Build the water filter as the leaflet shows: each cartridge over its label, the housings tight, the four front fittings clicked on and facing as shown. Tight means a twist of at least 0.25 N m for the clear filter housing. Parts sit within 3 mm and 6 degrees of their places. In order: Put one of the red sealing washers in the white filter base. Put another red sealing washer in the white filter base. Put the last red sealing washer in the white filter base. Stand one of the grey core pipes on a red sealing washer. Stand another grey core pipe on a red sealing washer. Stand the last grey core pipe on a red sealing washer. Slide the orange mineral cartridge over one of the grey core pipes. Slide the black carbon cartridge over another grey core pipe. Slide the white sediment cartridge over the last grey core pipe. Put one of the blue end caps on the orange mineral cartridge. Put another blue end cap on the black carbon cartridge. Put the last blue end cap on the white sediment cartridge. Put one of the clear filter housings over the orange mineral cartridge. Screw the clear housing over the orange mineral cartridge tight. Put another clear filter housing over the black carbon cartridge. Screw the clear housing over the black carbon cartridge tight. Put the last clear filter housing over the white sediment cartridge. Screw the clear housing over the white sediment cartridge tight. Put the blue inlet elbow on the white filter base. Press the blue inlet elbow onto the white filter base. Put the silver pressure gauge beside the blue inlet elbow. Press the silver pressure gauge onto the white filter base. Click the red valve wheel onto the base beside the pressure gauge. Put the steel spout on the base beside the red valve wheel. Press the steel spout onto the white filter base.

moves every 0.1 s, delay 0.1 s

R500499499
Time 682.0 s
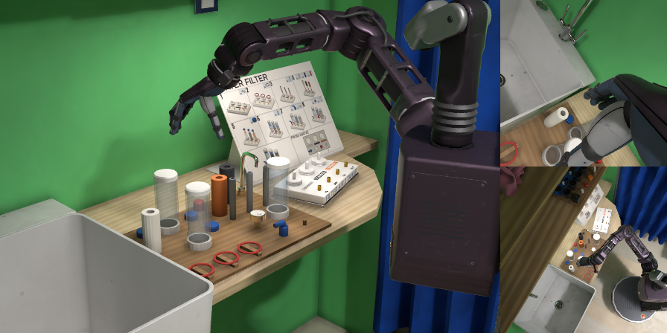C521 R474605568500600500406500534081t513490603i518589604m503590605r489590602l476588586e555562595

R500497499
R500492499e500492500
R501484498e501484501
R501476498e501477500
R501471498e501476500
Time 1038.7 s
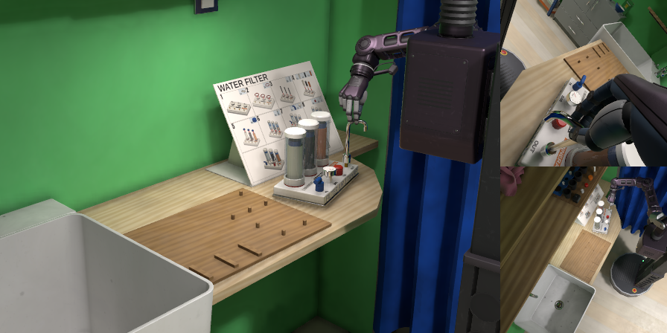C521 R572640698499600498448498414005t512530604i520547605m505548605r491535547l482535543e633579682

hold
hold
hold
R501501498501500501500t502510497i499495498m500496498r500501500
R502502498501499502500t501508498i499496499m500496499
R503503497501499503500t501507498m500497499r500500501
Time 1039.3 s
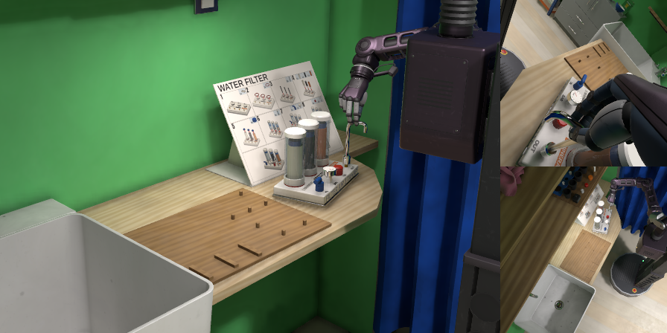C521 R572640698498600499448498414006t512529604i520547605m505548605r491535547l482535543e633580682

R503503497501499503500t501506498i500497499l500500501
R503504497502500503500t501505499m499497499r500499502l501499502
R503503497502500502500r500500502
R502502497t501505499r500500502l501499502
Rm500498499r500500502
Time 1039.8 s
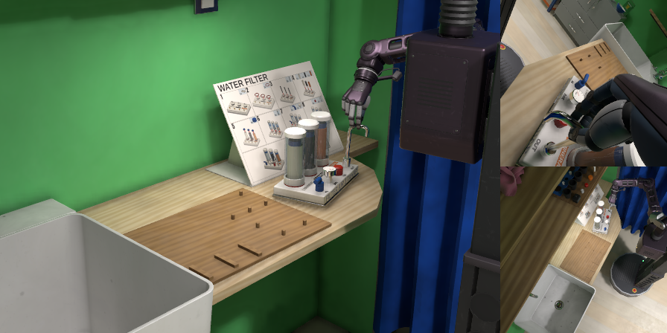C521 R573642698494600501449497414007t512529605i520547605m505548606r491535549l482534545e636580682

Rt501505499
Ri499498500l500500501
Rr500500501
Rt500502499i500499499m500499499
Rt500499500i500499499m500499500r500500499
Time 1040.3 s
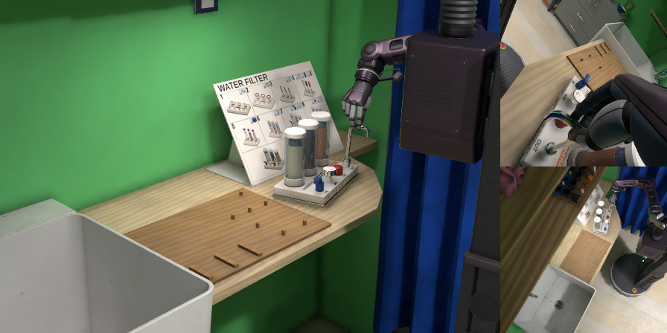C521 R573643697493600501449498414007t513529605i520548606m505548606r491535551l482534546e636580681

Rt500498500i500502499m500502500r500500499l500500499
Rt500496500i500504500m500504500
Rt500490500i500512500m500511500r500500501l500500501
Rt500488499i500514500m500514499r500499502
Rm500511500r500498503
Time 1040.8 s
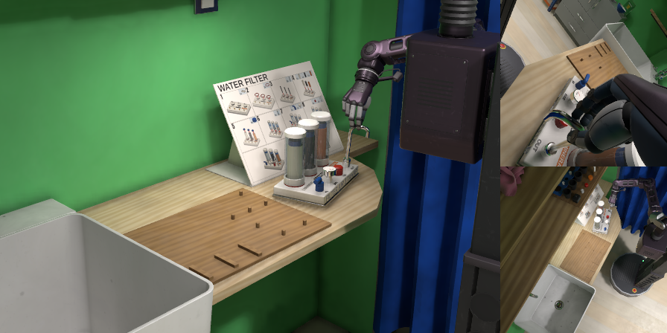C521 R573643697494600501449498414016t512524605i520552605m505553606r492535551l482534546e636580681

Rt500496500r500499503l500500501
Rl500500501
Rl500500501
Rr500500501l500500501
Rr500500501
hold
Rl501499501
hold
Rt500495499i500505500m500505499
R501499499501500500500t500483499i500517500m500517499
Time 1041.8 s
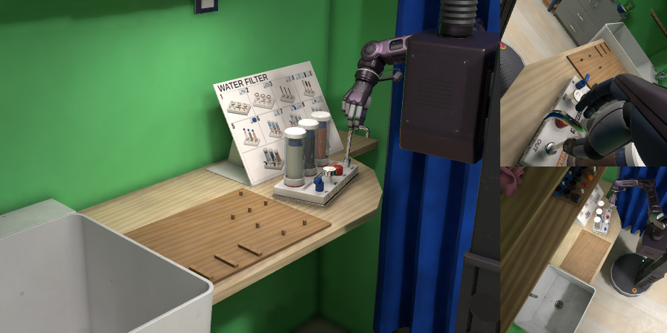C521 R573643697494600501449498414035t512516605i520563605m505563606r492533555l482533549e636580681

R502499499502501499500t501475499i499523500m500525500
R503499498503502498500t501479499m500521500
R505499497505503498500i500511499
R507499497507504497500t500496499
R509499497507505496500
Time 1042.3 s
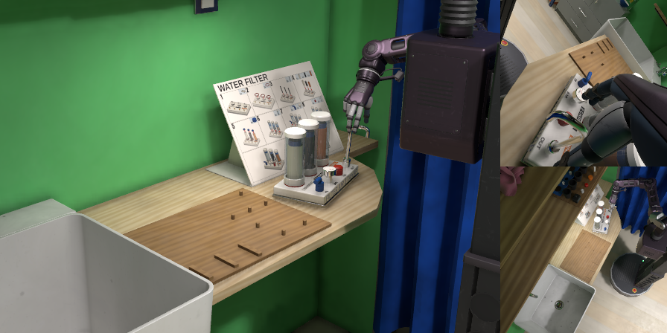C521 R575643697496600505447502415081t513491604i520587605m506589605r492533555l482533550e639580681

R509500496508506495500
R510500496509506495500
R510500497510507495500
R511501497509507495500
R511502497509507494500
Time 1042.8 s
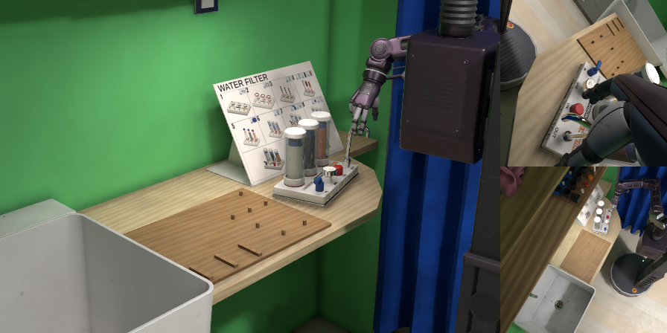C521 R580643697504598520440519422081t513490603i520587605m506590605r492533555l482533550e646579678

R511502497509506494500
R510502498509506495500
R509502498508506496500
R508503498507505496500
R507503499506504497500
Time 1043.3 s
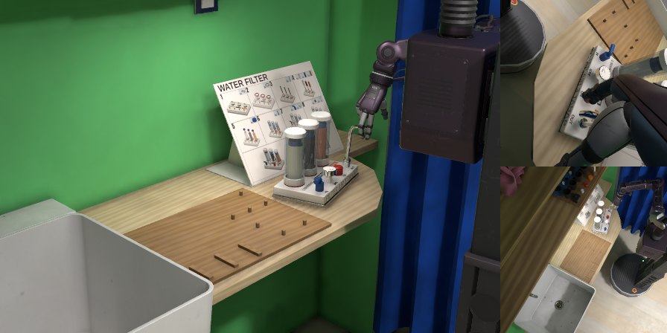C521 R586644696516593533434535433081t513490603i520587605m506590605r492533555l482533550e651578676

R505503499504503497500
R503503499503502498500
R501505499
R500506500
R497504501
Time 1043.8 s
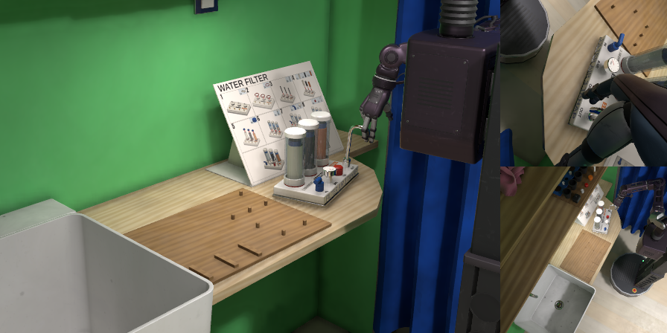C521 R588646696521590539433542439081t513490603i520587605m506590605r492533555l482533550e653579675

R494501502
R493499502
R493499502
R496501502
R498502501r500501501
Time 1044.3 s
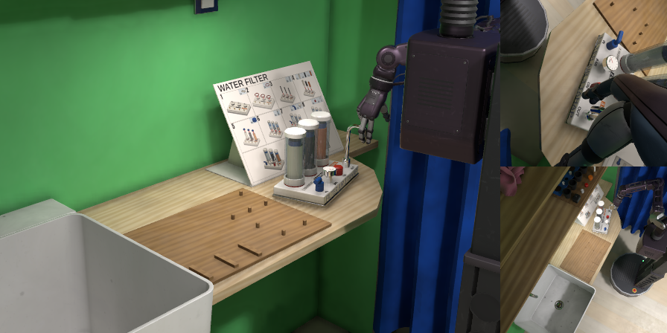C521 R586646698521590539432542439081t513490603i520587605m506590605r492533555l482533550e651579676

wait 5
Rr500501502
hold
Rr500502502
hold
hold
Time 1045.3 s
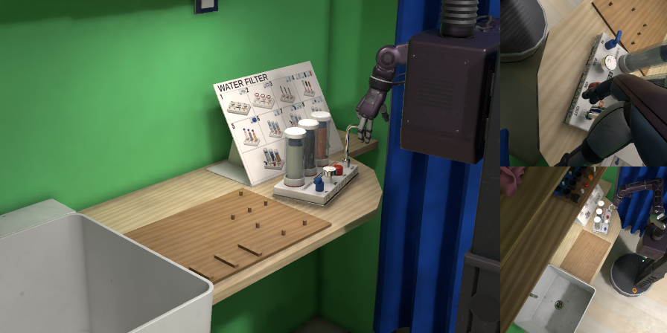C521 R586646698520590539432541439081t513490603i520588605m506590605r492533556l482533550e650579676

R498506500
R498509501
R497512501
R497514503r499501502
R498514504r499502503
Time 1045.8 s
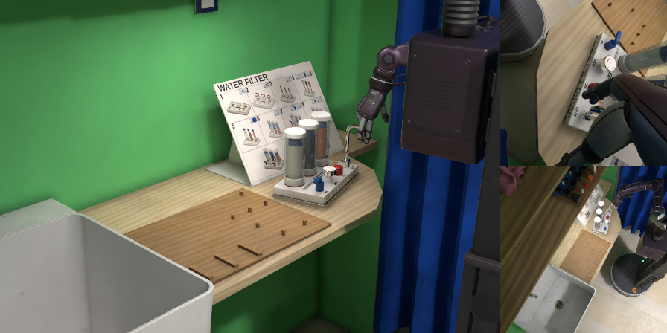C521 R586647697519590539432540439081t513490603i520588605m506590605r492533554l482533550e650579676

R499513503r499502503
hold
Rr500503504
Rr500503505
Rr500504506
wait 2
R500503503r499505506
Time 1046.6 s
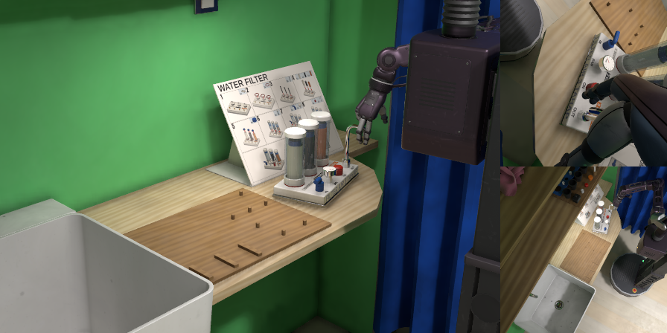C521 R585647697517591539431539439081t513490603i520588605m506590605r492532553l482533549e650579676

R501493502r499505507
R501482501r499505506
R501473498r499504504
R505466494r500499498
R508465493r501497496
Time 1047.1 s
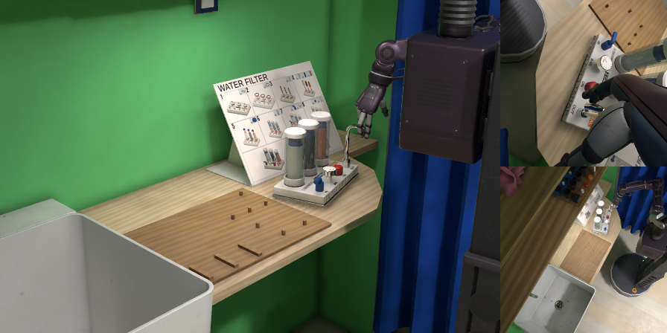C521 R586640698521590539432542439081t513490603i520588605m506590605r491538560l482533550e652578675

R509470495
R507477497
R503487498r500499499
R500495498
hold
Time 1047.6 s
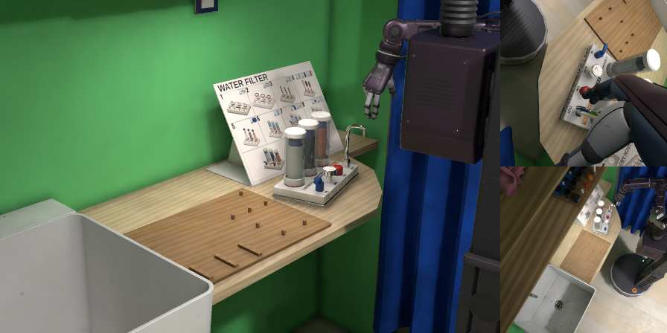C521 R589628696521590539432542439081t513490603i520588605m506590605r492534556l482533550e656577673

hold
R500500499
hold
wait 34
B495507500
B486518499
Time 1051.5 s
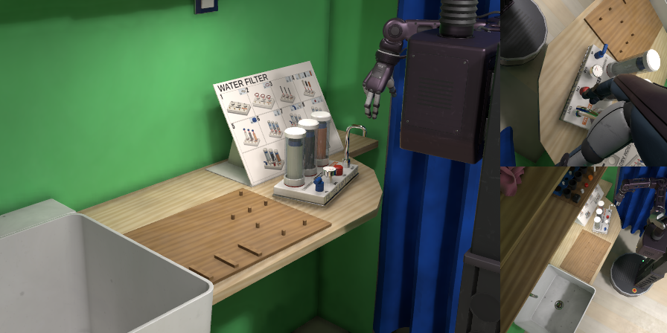C521 R589629696521590538433542439081t513490603i520588605m506590605r492534555l482533550e656577673

B478529499
B476532499
B481526499
B490513499
hold
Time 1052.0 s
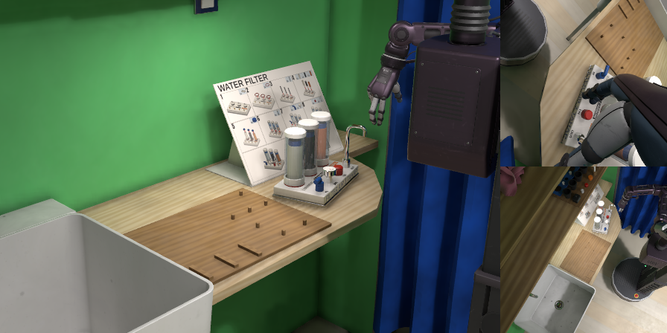C521 R590627678521589539432543440081t513490603i520588605m506590605r492534555l482533550e656577658

hold
hold
hold
hold
hold
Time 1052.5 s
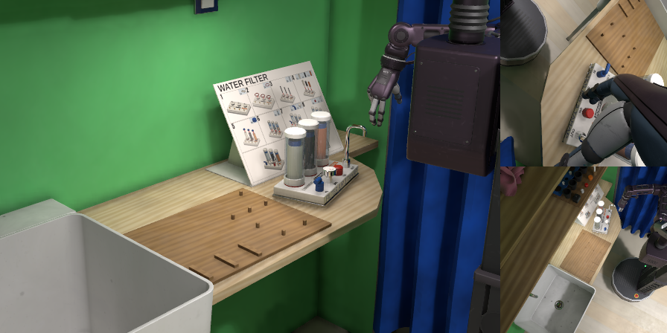C521 R590628680521590538432542439081t513490603i520588605m506590605r492534555l482533550e656577657

hold
hold
hold
hold
hold
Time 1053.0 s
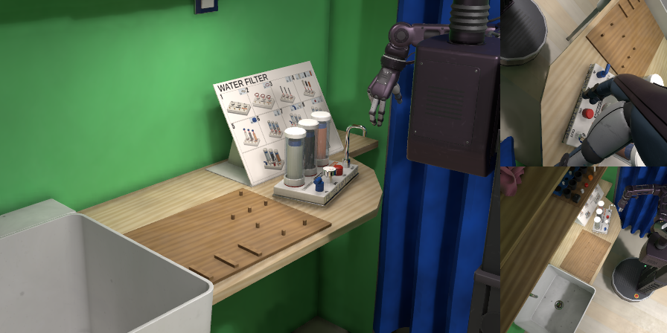C521 R590628680521590538432542440081t513490603i520588605m506590605r492534555l482533550e656577657

hold
hold
hold
hold
hold
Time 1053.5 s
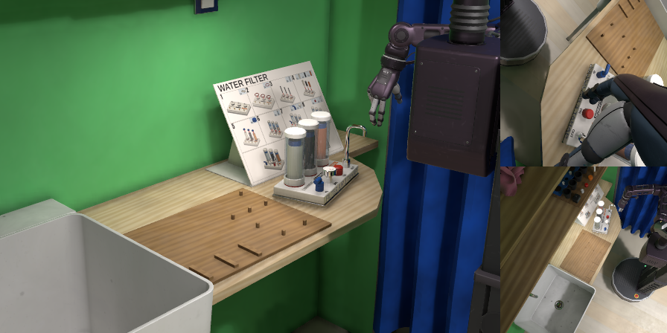C521 R590628680521590538432542439081t513490603i520588605m506590605r492534555l482533550e656577657

hold
hold
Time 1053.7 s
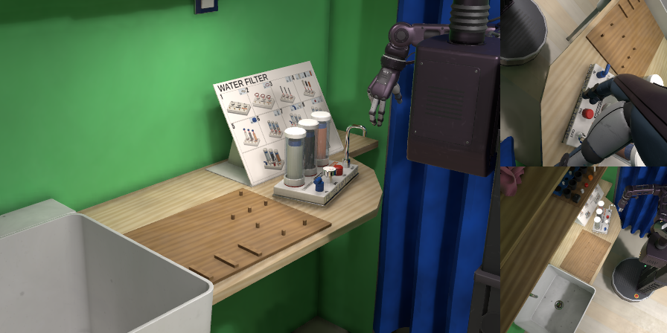C521 R590628680521590538432542439081t513490603i520588605m506590605r492534555l482533550e656577657

hold
hold
hold
hold
hold
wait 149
done
